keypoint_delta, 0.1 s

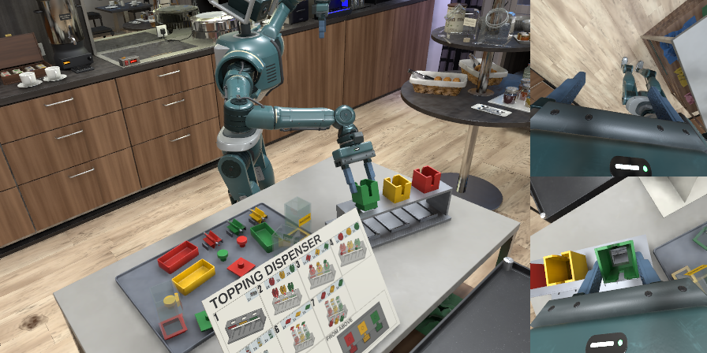R 244 654 1041, 22 81 -53, -92 -1 -40, 55. L 227 401 1914, 0 100 0, -18 0 -98, 110. Base. Camera 831, -3 50 86, 100 6 0

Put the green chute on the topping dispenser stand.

R508483481482520528491520531 L500500500 B500500500
